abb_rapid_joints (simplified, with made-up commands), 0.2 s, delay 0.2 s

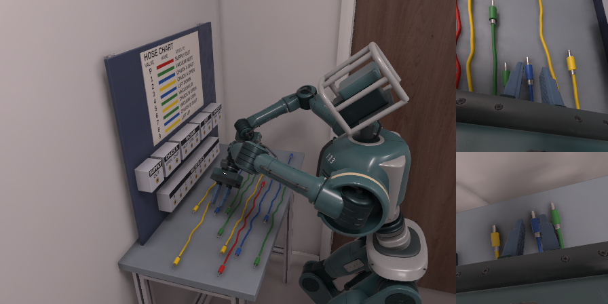R joints 110 46 -128 87 -109 94 -51, 512 -448 865, 0 -68 -73, -100 0 -1, 24. L joints 104 -13 -122 64 -86 102 -37, 509 33 857, 18 66 -73, 96 -27 -1, 26. Torso joints 279. Base. Camera 69 1068 1618, 32 -84 -44, -94 -33 -5
T_ROB_R: MoveAbsJ [110.4,46.5,-128.0,87.1,-108.9,94.3,-51.2], v10, fine, tool0;
T_ROB_R: g_MoveTo 23.7;
T_ROB_L: MoveAbsJ [104.3,-12.8,-122.1,63.5,-85.8,101.5,-37.1], v10, fine, tool0;
T_ROB_L: g_MoveTo 26.3;
Set_torso [279.4];
Set_base [0.0,0.0,0.0];

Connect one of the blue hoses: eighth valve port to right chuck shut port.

T_ROB_R: MoveAbsJ [108.1,47.0,-127.4,87.9,-110.6,93.0,-50.5], v100, fine, tool0;
T_ROB_L: MoveAbsJ [103.2,-12.0,-122.8,64.7,-86.4,100.2,-35.4], v80, fine, tool0;
Set_torso [280.3];
Set_base [-0.2,-0.1,0.0];
